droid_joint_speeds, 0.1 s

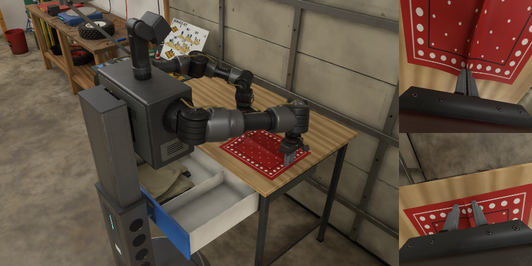R joints 82 24 -107 65 -69 1 40, 605 -263 173, 0 0 -100, -100 -5 0, 30. L joints 84 -5 -109 53 -72 6 62, 594 34 199, 0 0 -100, -100 -5 0, 1. Torso joints 776. Base. Camera -502 -1026 1226, 51 65 -56, 78 -63 -3

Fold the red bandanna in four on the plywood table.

[0.00, 0.00, 0.00, -0.01, 0.00, 0.00, 0.00, 0.77, 0.00, 0.00, 0.00, 0.00, 0.00, 0.00, 0.00, 1.00, 0.000, 0.000, 0.000, 0.00]
